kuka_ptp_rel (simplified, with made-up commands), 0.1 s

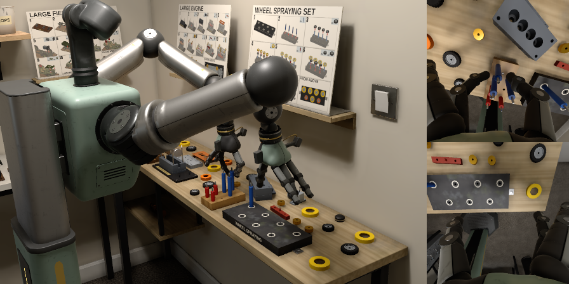R joints 134 56 -127 129 -75 12 -112, 445 -292 175, 11 -2 -99, 0 -100 2, 126, tips 0 -76 145, 23 103 129, 0 74 147, -23 103 129. L joints 117 12 -127 100 -56 14 -87, 552 70 96, 12 2 -99, 13 -99 -1, 29, tips 0 25 145, 23 -102 129, 0 -22 147, -23 -102 129. Torso joints 684. Base. Camera -371 -1229 718, 52 80 -31, 83 -56 -5

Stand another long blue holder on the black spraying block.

L: PTP_REL {A1 -0.10, A2 -0.04, A3 -0.02, A4 -0.06, A5 0.03, A6 -0.06, A7 -0.01}
L: GRIP(20.3)
L: SET_thumb({thumb_x 0.0, thumb_y -1.2, thumb_z 0.0})
L: SET_middle({middle_x 0.0, middle_y 1.2, middle_z 0.0})
